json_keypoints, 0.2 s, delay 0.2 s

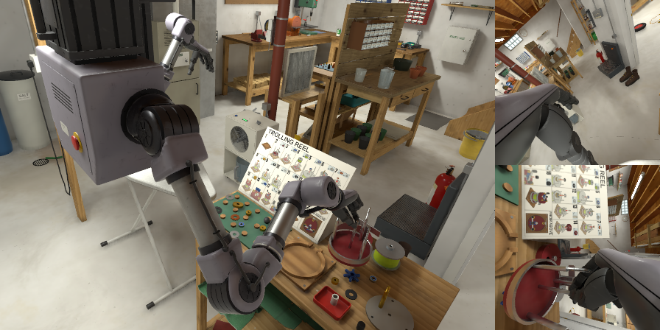R 492 -468 194, 35 -57 -74, 85 53 0, 0, tips 16 42 123, 21 50 125, 5 54 126, -12 43 56, -28 40 51. L 592 425 415, 0 0 -100, -100 0 0, 96, tips 15 12 123, 26 -105 124, 5 -106 125, -16 -106 122, -40 -102 103. Base. Camera -273 -761 805, 62 60 -51, 73 -68 7
{"right": {"points": [449.4, -399.5, 283.0, 483.3, -473.2, 194.0, 500.3, -462.7, 194.1], "thumb": [15.7, 42.0, 123.4], "index": [20.7, 50.2, 124.6], "middle": [5.0, 54.4, 126.4], "ring": [-11.8, 43.1, 55.7], "little": [-27.7, 39.8, 51.0]}, "left": {"points": [592.3, 424.9, 535.5, 534.3, 424.8, 415.5, 650.3, 424.8, 415.5], "thumb": [15.0, 12.0, 123.1], "index": [25.9, -105.4, 124.4], "middle": [5.0, -106.2, 125.3], "ring": [-16.1, -106.4, 121.7], "little": [-39.7, -102.0, 103.2]}, "base": [0.0, 0.0, 0.000]}

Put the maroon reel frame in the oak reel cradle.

{"right": {"points": [392.9, -320.0, 265.6, 428.1, -393.2, 176.7, 445.0, -382.4, 176.8], "thumb": [17.3, 66.7, 111.9], "index": [19.8, 36.9, 118.4], "middle": [5.0, 33.7, 112.6], "ring": [-11.6, 42.5, 56.0], "little": [-27.3, 39.5, 51.1]}, "left": {"points": [592.5, 424.6, 535.4, 534.5, 424.7, 415.4, 650.5, 424.6, 415.4], "thumb": [15.0, 11.9, 123.1]}, "base": [0.0, 0.1, 0.000]}
